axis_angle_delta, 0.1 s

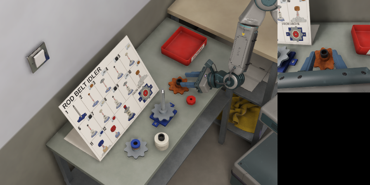R 470 351 60, 82 38 -43, 43 -90 0, 46. Camera -399 1219 1621, 49 -35 -80, -64 -76 -6

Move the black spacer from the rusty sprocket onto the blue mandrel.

position: 1.6 0.8 -1.5
